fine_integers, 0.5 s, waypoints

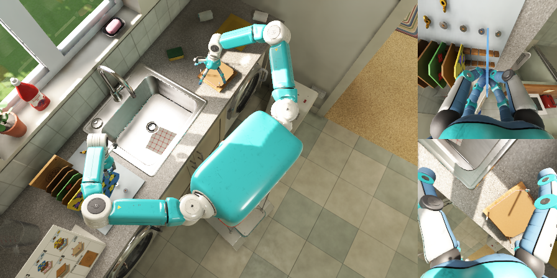R 498 -303 156, 3 22 -98, 16 -96 -21, 126, tips 0 -93 110, 92 0 111, 0 92 111, -92 0 110. L 449 418 212, -17 36 -92, -44 -86 -26, 3, tips 0 8 122, 8 0 123, 0 -8 122, -8 0 123. Base. Camera -115 295 1438, 26 -24 -93, -72 -69 -3
49847,-30291,15618,-29153,-2269,-704,12610,0,-9283,10977,9165,0,11079,0,9183,11069,-9247,0,11032,44911,41796,21204,-27285,5996,3604,311,0,807,12244,815,0,12290,0,-844,12250,-804,0,12290,0,0,0

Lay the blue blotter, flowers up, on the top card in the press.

45476,-18029,19865,-26163,-3811,-1397,12610,0,-9283,10979,9253,0,11021,0,9260,11001,-9245,0,11060,44533,26759,22829,-31811,-497,5178,0,0,-694,11277,-1588,0,10602,0,1301,10707,1548,0,10610,-2,0,1
